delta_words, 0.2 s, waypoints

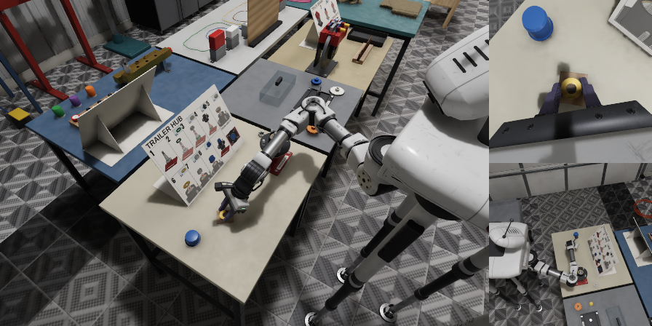R -79 919 519, -46 87 -19, -40 -1 92, 38. Base. Camera 944, 0 77 64, 100 0 0

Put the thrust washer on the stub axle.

R up 8 away 1 close 13 B500500500
